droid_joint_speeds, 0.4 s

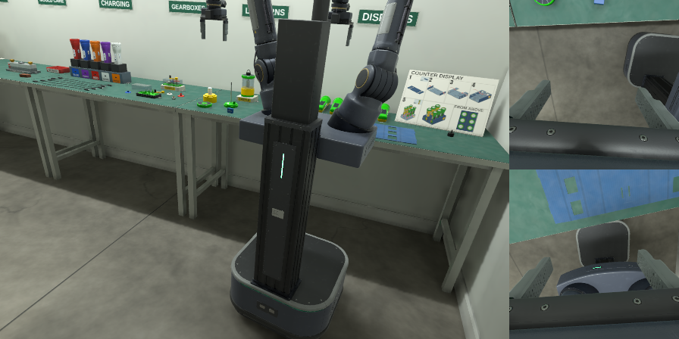R joints -37 31 19 74 -21 93 56, 372 56 1183, 0 0 -100, 0 -100 0, 110. L joints 56 -6 -6 80 -10 88 -63, 181 568 1170, 0 0 -100, 0 -100 0, 110. Torso joints 529. Base. Camera -1140 -370 1266, 80 42 -43, 48 -87 5

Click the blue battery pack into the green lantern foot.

[0.00, -0.01, 0.00, 0.01, 0.00, 0.00, 0.00, 0.00, 0.00, -0.01, 0.00, 0.00, 0.00, 0.00, 0.00, 0.00, 0.000, 0.260, 0.066, -0.068]
